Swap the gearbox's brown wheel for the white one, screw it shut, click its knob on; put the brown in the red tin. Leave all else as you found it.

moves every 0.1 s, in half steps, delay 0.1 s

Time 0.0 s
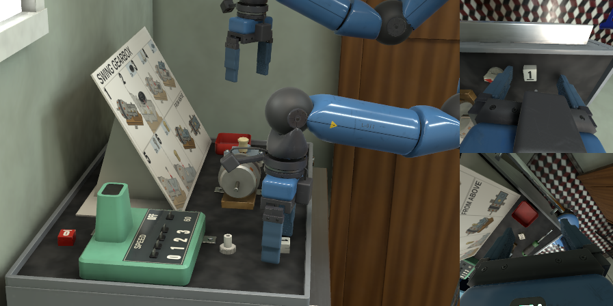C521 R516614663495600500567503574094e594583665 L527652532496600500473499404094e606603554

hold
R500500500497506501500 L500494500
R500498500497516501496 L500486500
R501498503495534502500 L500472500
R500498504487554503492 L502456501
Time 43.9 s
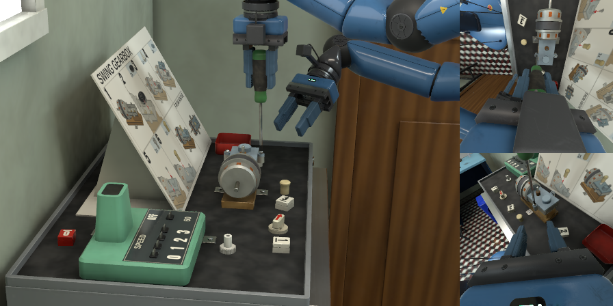C521 R536631622449555434421500561043e638604626 L521604605503600497404504527030e580563558

L500496500499504497500
L499488502499510497500
L499488502499522497500
L500494500501538498500
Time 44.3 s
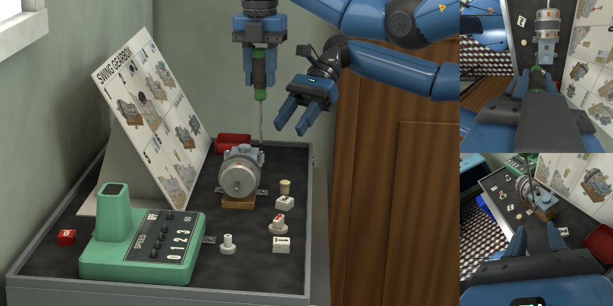C521 R536631622449555434421500561043e638604626 L521602605504600497406505533030e580562558

L503496499504566497500
L503498499504592497500
L500498500504608497500
L500498500505614496500
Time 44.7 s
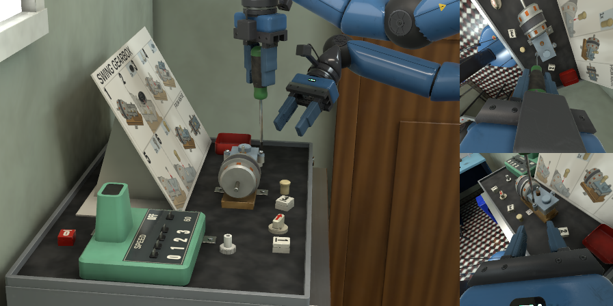C521 R536631622449555434421500561043e638604626 L521602605504600496439505579030e580561558

L500498500505614496500
L500500500505614496500
L500500500505614496500
L500498500505614496500
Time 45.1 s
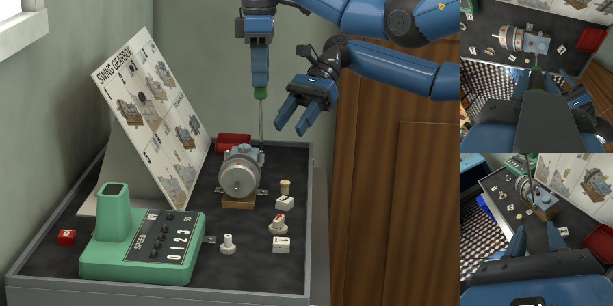C521 R536631622449555434421500561043e638604626 L521602605504600497523502597030e580561558

L501498498505616496500
L501498498506616496500
L500500500506616496500
L500500500505614496500
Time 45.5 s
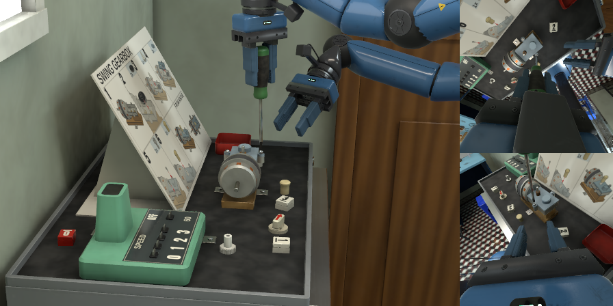C521 R536631622449555434421500561043e638604626 L521602605504600497590497544030e580561558

L502498501504614497500
L502498501504616497500
L503500499505616496500
L501498498505614496500
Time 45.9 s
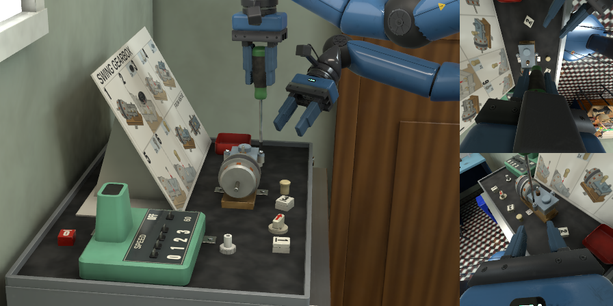C521 R536631622449555434421500561043e638604626 L521602605504600496590495457030e580561558

L500498500506614496500
L500498500506616496500
L501500498504616497500
L501500498504614497500
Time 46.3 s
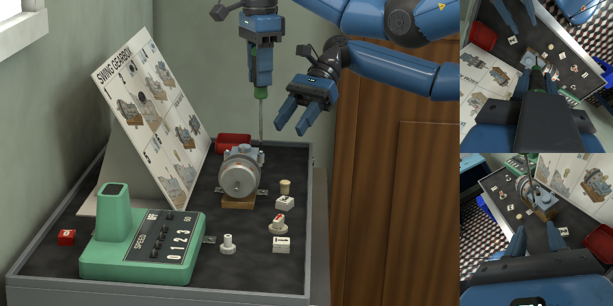C521 R536631622449555434421500561043e638604626 L521602605504600497535496406030e580561558

L502500501505600496500
L500502500504582497500
L501506498503546499500
L503512499500512500500
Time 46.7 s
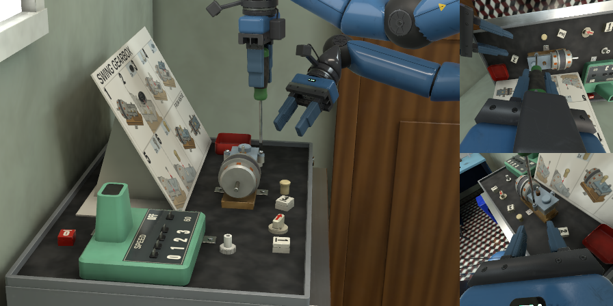C521 R536631622449555434421500561043e638604626 L521603605504600497456499410030e580561558

L503510499500482500500
L504510497499456502500
L504510497497428501500
L503510499495404502500
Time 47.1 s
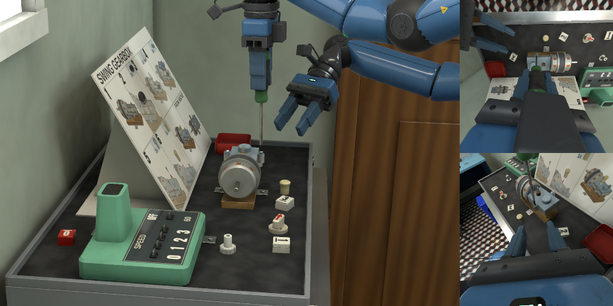C521 R537631622449555434421500561043e638604626 L522604605503600497469498405030e580562558

L503510499495390502500
L502510496495384502500
L502510496495384502500
L502510496495384502500
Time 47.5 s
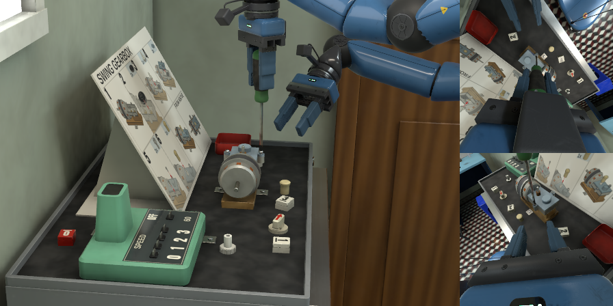C521 R537631622449555434421500561043e638604626 L522604605503600497556496417030e580563558

L501510498495382502500
L501510498495382502500
L501510498495382502500
L502510496495382502500
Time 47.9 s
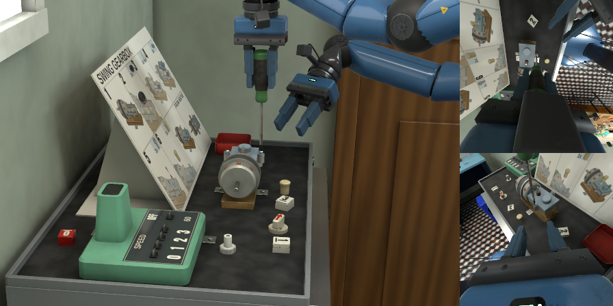C521 R537631622449555434421500561043e638604626 L522604605503600498600497491030e580563558

L502510496495382502500
L502510496495382502500
L502510496493384501500
L502510496493384501500
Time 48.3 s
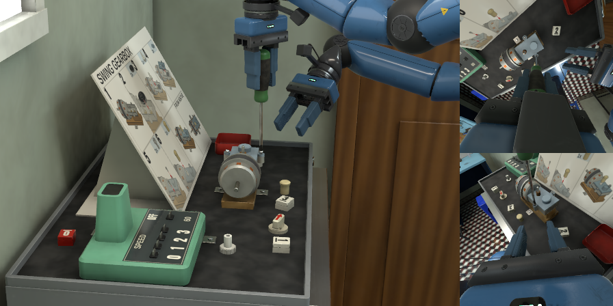C521 R537631622449555434421500561043e638604626 L522604605503600498569499572030e580563558

L504510497493382501500
L504510497495382502500
L504510497495384502500
L502510496495384502500
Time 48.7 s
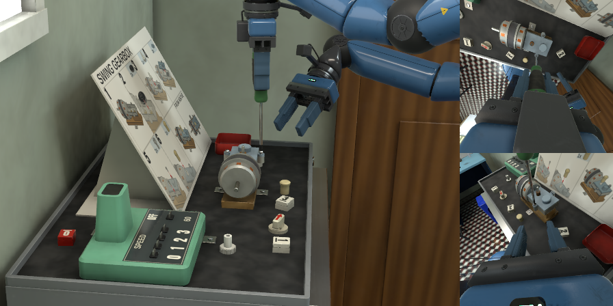C521 R537631622449555434421500561043e638604626 L522604605503600498487503599030e581563558

L502510496496382500500
L502510496496384500500
L503508499494398499500
L502506501494416499500
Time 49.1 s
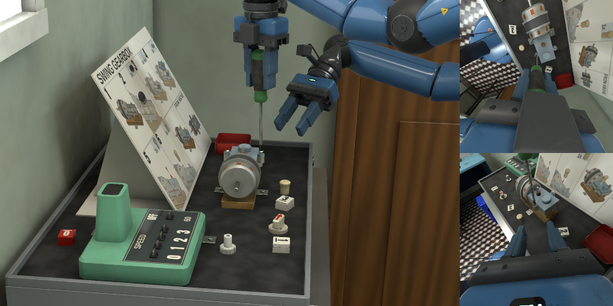C521 R537631622449555434421500561043e638604626 L522603605503600498416504554030e580563557

L503506499496452500500
L504506497498484499500
hold
hold
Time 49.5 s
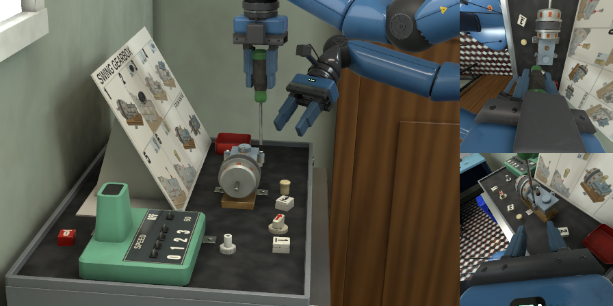C521 R536631622449555434421500561043e638604626 L521603605503600497404504527030e580562558

L500496500499502497500
L499488502499508497500
L500488500501522498500
L500494500501538498500
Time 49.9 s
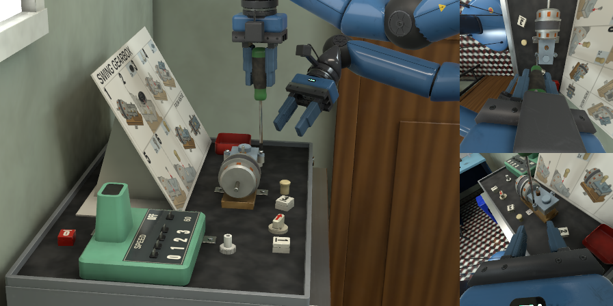C521 R536631622449555434421500561043e638604626 L521602605504600497406505532030e580561558

L500498500501566498500
L500498500504594497500
L501498498506608496500
L501498498505612496500
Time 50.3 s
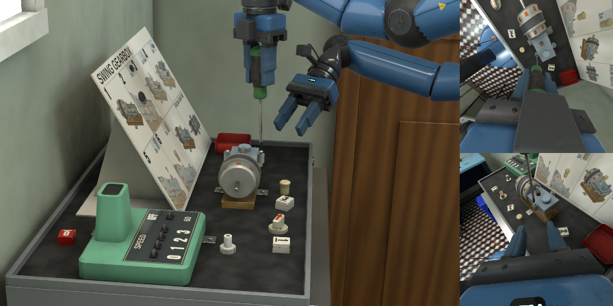C521 R536631622449555434421500561043e638604626 L521602605504600497439505579030e580561558

L500500500505614496500
L502500501505616496500
L502498501505614496500
L500498500505614496500
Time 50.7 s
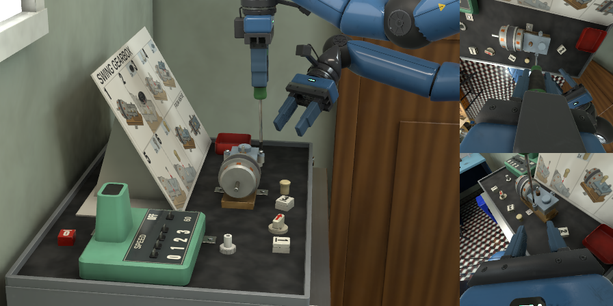C521 R536631622449555434421500561043e638604626 L521602605504600497523502597030e580561558

L500498500504616497500
L501498498504616497500
L503500499505614496500
L500500500505614496500
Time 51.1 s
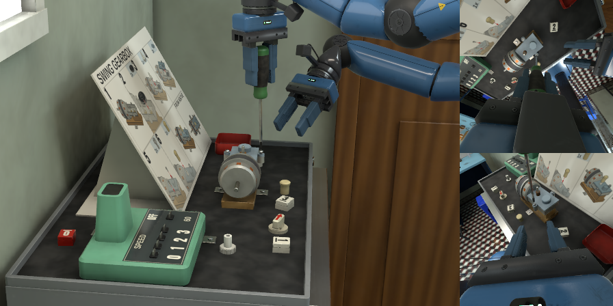C521 R536631622449555434421500561043e638604626 L521602605504600496590498544030e580561558

L500498500505616496500
L500498500505616496500
L502498501505614496500
L502498501506614496500
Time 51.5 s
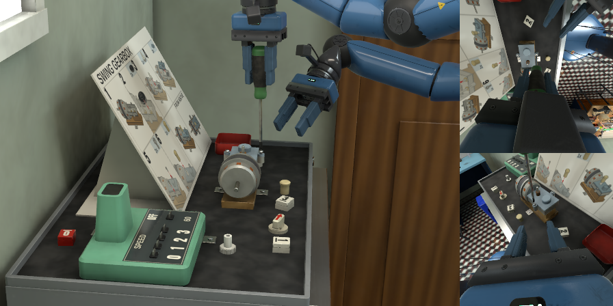C521 R536631622449555434421500561043e638604626 L521602605504600496590494458030e579561559

L501500498506616496500
L501500498505616496500
L500498500504616497500
L500498500504612497500
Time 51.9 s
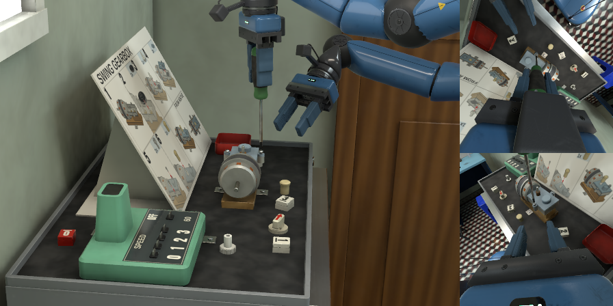C521 R536631622449555434421500561043e638604626 L521602605504600496524495403030e580561558

L503500499505600496500
L503502499504582497500
L501508498503548499500
L501512498500512500500
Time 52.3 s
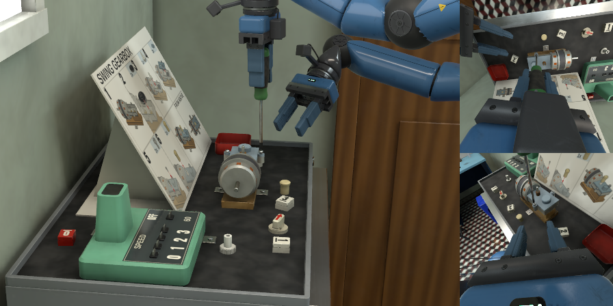C521 R536631622449555434421500561043e638604626 L521603605504600496456498410030e580561558

L501510498500480500500
L504510497497456501500
L504512497497428501500
L504510497496404503500
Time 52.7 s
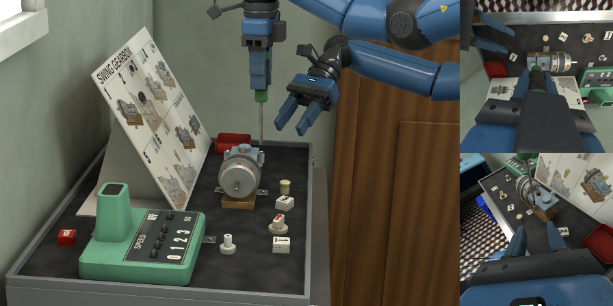C521 R537631622449555434421500561043e638604626 L522603605503600497476498403030e580562558

L504510497495390502500
L501510498495384502500
L501510498495384502500
L501510498495384502500
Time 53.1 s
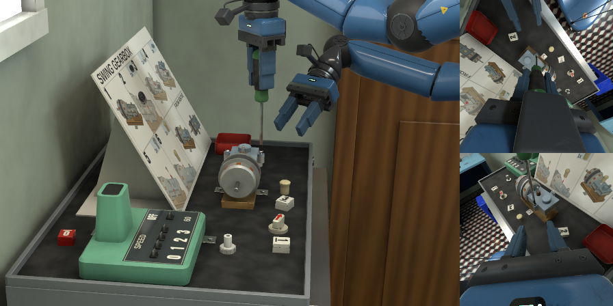C521 R537631622449555434421500561043e638604626 L522603605503600497547496412030e580563558

L501510498495382502500
L501510498495382502500
L502510496495382502500
L502510496495384502500
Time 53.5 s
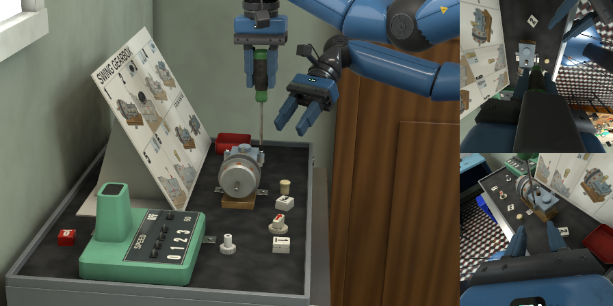C521 R537631622449555434421500561043e638604626 L522603605503600498600496492030e580562558

L502510496495384502500
L502510496493382501500
L502510496493382501500
L502510496493382501500
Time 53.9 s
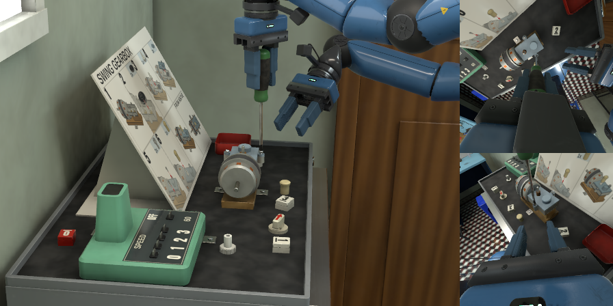C521 R537631622449555434421500561043e638604626 L522603605503600498569499572030e580563558

L502510496493382501500
L504510497495382502500
L504510497495382502500
L504510497495384502500
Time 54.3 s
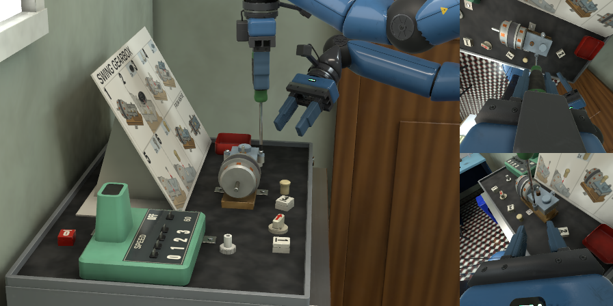C521 R537631622449555434421500561043e638604626 L522603605503600498487503599030e580563558

L504510497493384501500
L504510497494384499500
L502508496496396500500
L501506498496418500500
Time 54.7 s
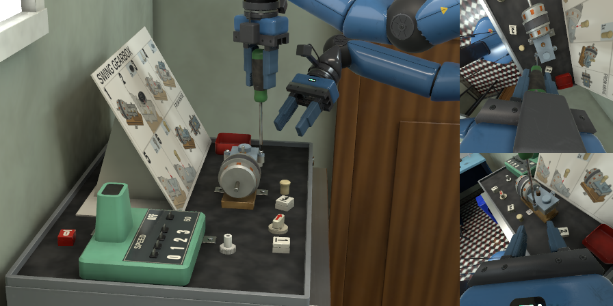C521 R537631622449555434421500561043e638604626 L521603605503600497416504554030e580563558

L503506499498452499500
L503506499498482499500
hold
hold
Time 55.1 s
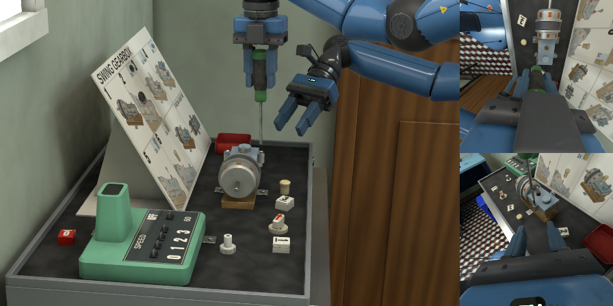C521 R536631622449555434421500561043e638604626 L521603605503600497404504527030e580562558

L500496500499502497500
L500488500499508497500
L500488500501522498500
L500494500503538499500
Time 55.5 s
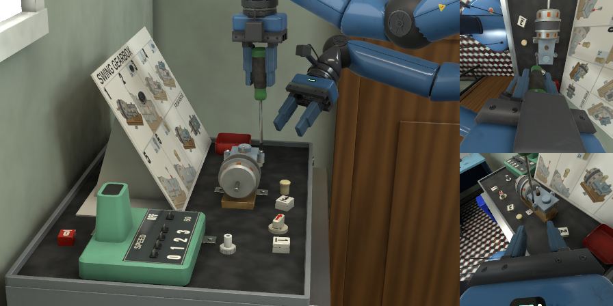C521 R536631622449555434421500561043e638604626 L521602605504600496405505532030e580561558

L501498498504566497500
L500498500504594497500
L500498500504608497500
L500498500505612496500
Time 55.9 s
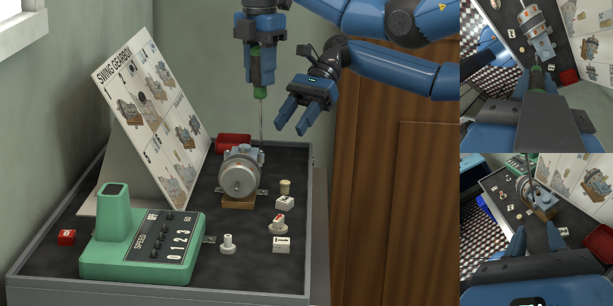C521 R536631622449555434421500561043e638604626 L521602605504600497439505579030e580561558

L500500500505614496500
L500498500505616496500
L502498501505614496500
L502498501504614497500
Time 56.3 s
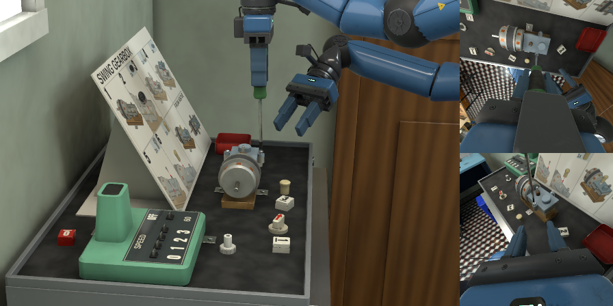C521 R536631622449555434421500561043e638604626 L521602605504600497523502597030e579561558

L503500499504616497500
L501500498505616496500
L500498500505614496500
L500498500505614496500
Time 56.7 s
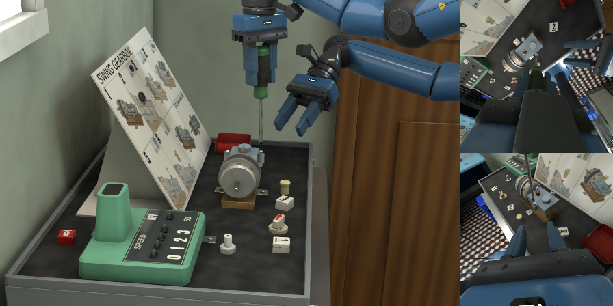C521 R536631622449555434421500561043e638604626 L521602605504600497585498553030e580561558

L502498501505614496500
L501498498505616496500
L501500498505616496500
L500500500506614496500
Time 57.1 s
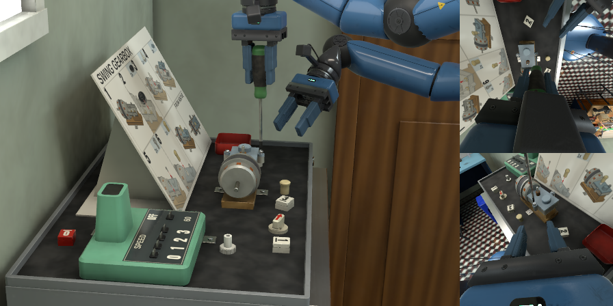C521 R536631622449555434421500561043e638604626 L521602605505600496590494457030e579561559

L502498501506614496500
L503498499504616497500
L500498500504616497500
L500500500505612496500
